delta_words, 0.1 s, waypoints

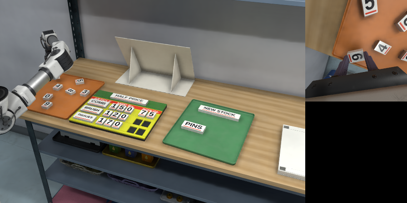R -557 868 1632, 0 100 1, 28 1 -96, 45. Base. Camera 1801, -1 55 84, 100 1 0

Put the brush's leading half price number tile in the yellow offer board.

R right 59 up 21 near 52 ccw 18 close 10 B500500500
